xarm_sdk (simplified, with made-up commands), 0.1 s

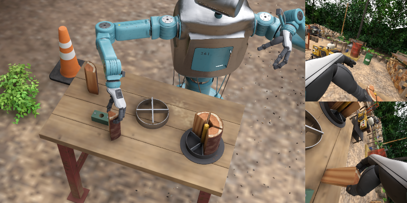R 532 -522 943, 18 -39 -90, 85 52 -6, 48, tips 15 17 124, 21 79 125, 4 80 125. L 465 138 1208, 31 -82 -49, -95 -29 -11, 96, tips 15 12 123, 21 -106 124, 4 -106 125. Base. Camera 1598 -474 2391, -61 7 -79, 8 100 3
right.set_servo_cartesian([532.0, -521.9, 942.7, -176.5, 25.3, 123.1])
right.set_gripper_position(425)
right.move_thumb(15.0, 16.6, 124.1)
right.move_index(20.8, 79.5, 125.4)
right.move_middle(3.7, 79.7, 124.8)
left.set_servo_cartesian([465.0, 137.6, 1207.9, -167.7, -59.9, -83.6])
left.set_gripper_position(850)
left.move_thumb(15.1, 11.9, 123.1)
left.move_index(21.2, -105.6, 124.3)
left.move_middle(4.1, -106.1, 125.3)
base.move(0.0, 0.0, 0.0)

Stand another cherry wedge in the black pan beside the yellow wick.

right.set_servo_cartesian([531.8, -521.4, 949.8, -176.5, 25.3, 122.6])
right.set_gripper_position(293)
right.move_thumb(17.0, 44.3, 118.1)
right.move_index(20.9, 57.5, 121.3)
right.move_middle(4.7, 67.9, 122.8)
base.move(-0.1, 0.1, 0.0)
